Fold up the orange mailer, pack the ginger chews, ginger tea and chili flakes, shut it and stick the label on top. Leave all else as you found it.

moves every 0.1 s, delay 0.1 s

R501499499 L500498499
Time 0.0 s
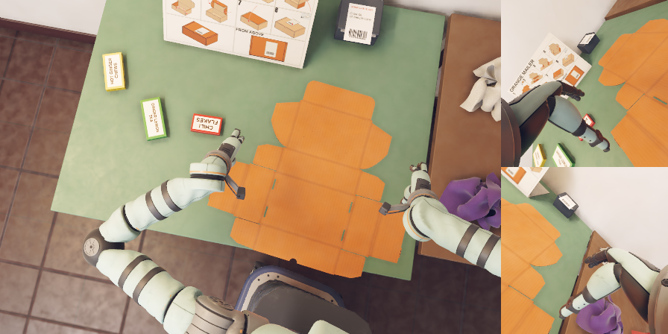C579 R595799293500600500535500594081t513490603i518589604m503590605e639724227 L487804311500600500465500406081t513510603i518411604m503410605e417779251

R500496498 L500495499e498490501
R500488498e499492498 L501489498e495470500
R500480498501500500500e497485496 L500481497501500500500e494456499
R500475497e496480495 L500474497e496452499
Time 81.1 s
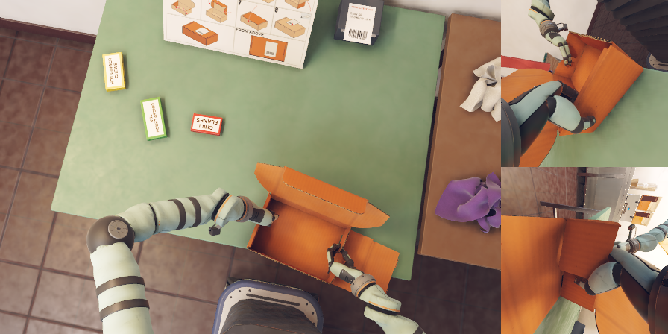C579 R560836255512564576401501515000t517537602i518547604m504546603e624787167 L507833278509596525406500535012t512474603i516450604m505449604e430745256

R500485501483501503500t499499500i499502500m500502500 L506467479495497501500t501513501i501485501m499487501
R499473499483504503500t500499500i499502500m500503500 L513479482497492500500t501516501i501483501m499484501
R501465496485506504500t499493501i499506500m500506501 L520491487497487500500i501489500
R518471489491502509500t498484501i500512500m500511501 L524497488495485500500e554461513
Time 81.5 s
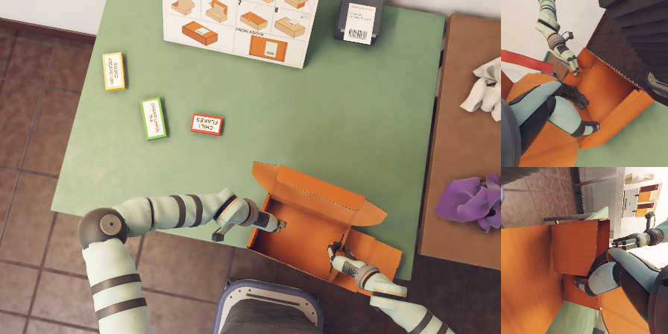C579 R560830255511581557402500518002t516535602i514549604m504548603e630778179 L510821271505599515404500529040t513487604i517434605m504435605e431732258

R534481483498498514500t498479502i500517501m500516502 L523499490495486500500e578450508
R533489483501498513500t498478502i502520501m500519502e528455486 L516500495497489501500e565465501
R523495486500499510500t499479501i502520500m500520501e519466495 L509501497498492501500
R512497489500498508500t499480500i503520500m500517501e514465508 L504503498499494500500
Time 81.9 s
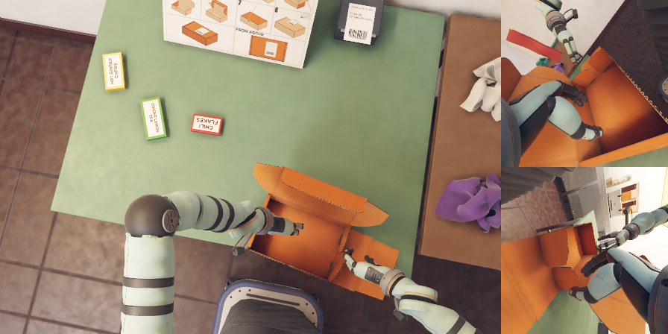C579 R570822249498586551403486519039t513515604i514566606m504565605e641761176 L519821268502599510400501509052t513493604i518429605m503429605e458714262

R509496491500498506500t500482499i502516499m500518500e511449526 L502502499499494500500
R514498491500500505500t500487498e506443537 L503504498499494500500
R522500486500502507500i501503499m500507499e502449530 L505507498499493500500e511507500
R530503473500502512500 L506514498498489500500
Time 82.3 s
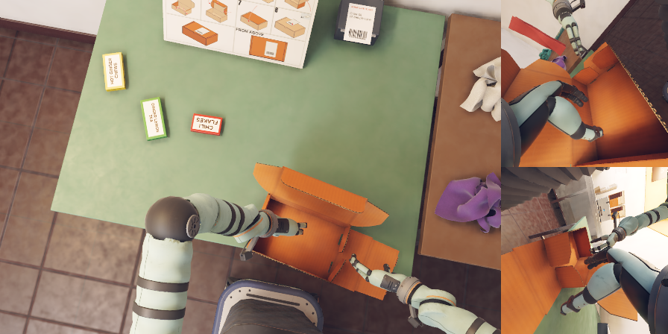C579 R576821245488585551404476517081t513492604i517588605m503587606e646741184 L521823267501600508400501499052t513493604i518429605m503429605e466713262

R533507461499502516500 L504519498497486500500
R531511455498503517500 L501522498496485500500e506523501
R528515453498506517500 L500523499496485500500e502525501
R522520455499508516500 L499527499497488500500e498531501
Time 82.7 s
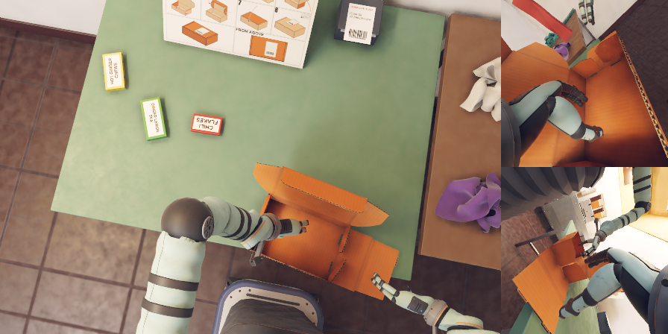C579 R590824231473581551413457522081t513490603i518589604m503590605e647733182 L523831267500600503402501480052t513493604i518429605m503429605e470720262

R517523458499510515500 L499527499499492500500e495532500
R513525461499512515500 L499520500500496500500
R510528466500513514500 L499513500
R504534474500514513500 L499511499
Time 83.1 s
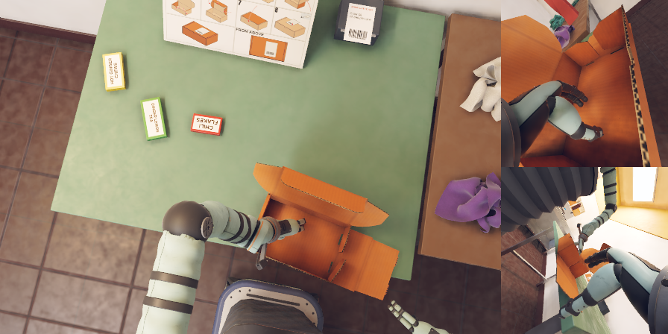C579 R599834213462575555430438535081t513489603i518589604m503590605e647744175 L523842267499600500406499467052t513493604i518429605m503429605e469732262

R498538484500515512500 L498509498e495514499
R493539492500515511500 L498509498499500500500e496512499
R490539498500516511500 Lt500499501i500499501m500498501e499510499
R489539500501516511500
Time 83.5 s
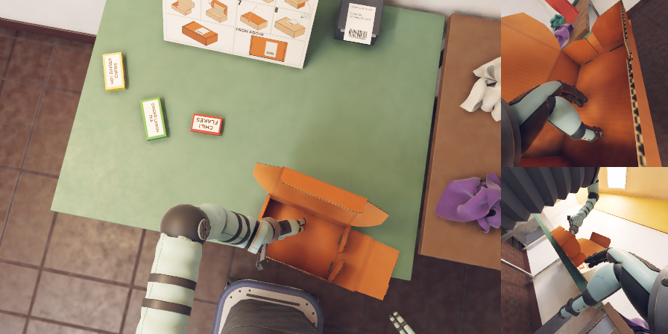C579 R600849205460567563452426548081t513489603i518589604m503590605e640766170 L524843267500600501406500467052t512494604i518429605m503430605e468735262

R491532500501514509500 Li500498501m501497501
R494517500500508504500
Lt501499500
L498510499
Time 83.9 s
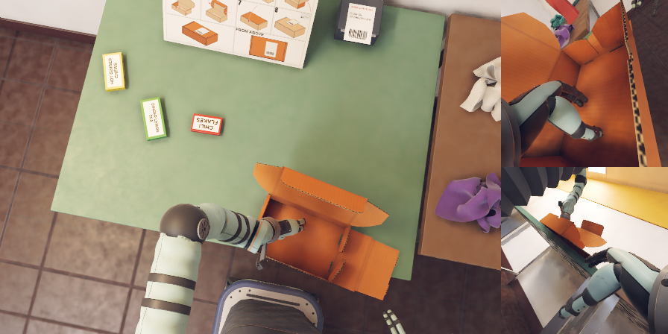C579 R597862205464560571471420553081t513489603i518589604m503590605e627783165 L523843267500600500406500467051t512493605i517429606m503429605e468735262

Lm500497501
hold
Li501498500
R499499502 Lt502499501
R499499503 Li501497500
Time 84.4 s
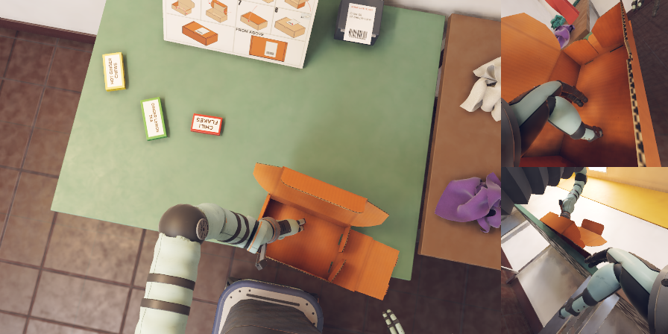C579 R597863205464561571471421554081t513489603i518589604m503590605e627783165 L523843267501600500406501467052t512493604i517429606m504429605e467735262

hold
hold
Lt502499500
hold
Lm499497501
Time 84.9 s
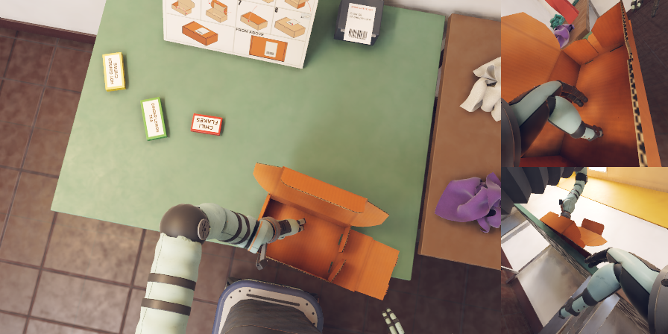C579 R597863206464561571471421554081t513489603i518589604m503590605e627783165 L523843267500600500406500467052t512493605i518429605m504429605e468735262

hold
hold
hold
hold
Li501497500m499496502
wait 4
Lt503499501
hold
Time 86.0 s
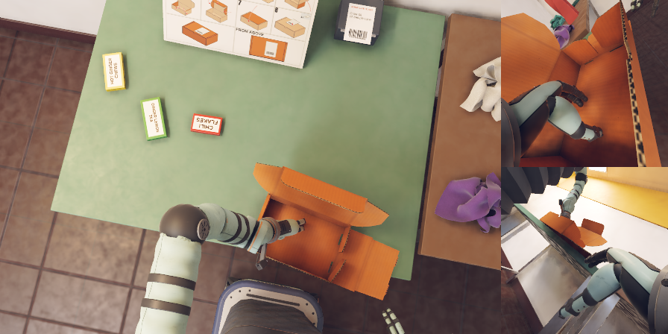C579 R597863206464561571471421554081t513489603i518589604m503590605e627783165 L523843267500600501406500467052t512493604i518427605m503429605e468735262

hold
Lt503498500
Lt502498500i499501500m500498501
Lt501494500i499504500m500501500
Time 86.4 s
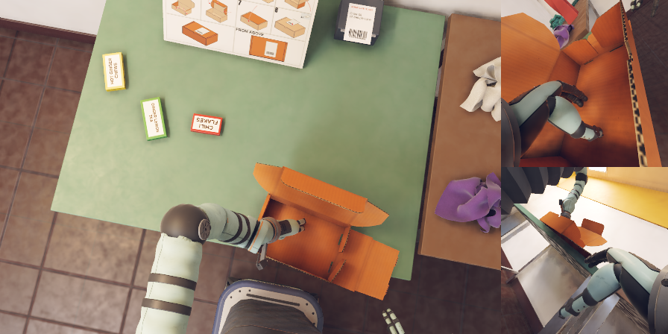C579 R597863206464561571471421554081t513489603i518589604m503590605e627783165 L524843267500600500406500467053t512493605i518427605m503429605e468735262

Lt501489500i499508500m500503500
Lt501490500i499507500
Lt501491500i499506500m500502500
Lt501492500i500505500
Lt501493500m500501500
Lt501494500i500504500
hold
Lt501495500i500503500
Lt501496500m500500501
Lt501497500
Li500502500
hold
Lt501498501m500499501
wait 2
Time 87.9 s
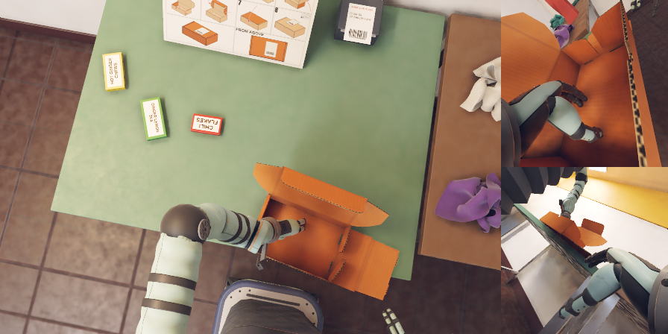C579 R597863206464561571471421554081t513489603i518589604m503590605e627783165 L524843267500600500406500467053t512494604i518427605m503430604e468735262

Lt501498500
Lt501497500
Lt501496500i500503501m500500501
hold
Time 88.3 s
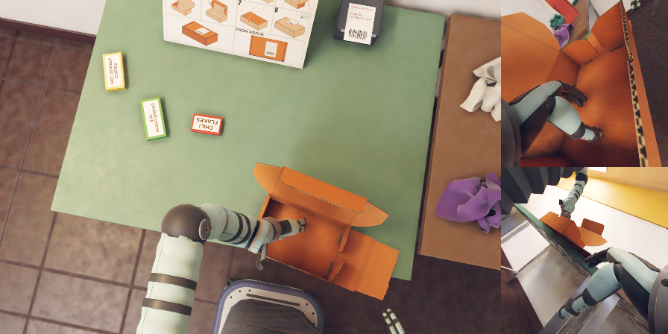C579 R597863206464561571471421554081t513489603i518589604m503590605e627783165 L524843267500600500406500467053t512494604i518427605m503430604e468735262

Lt501497501i500502501
Lm500499500
Lt501498500
Lt501496500i499503500m500500501
Lt501492500i499506500m500502500
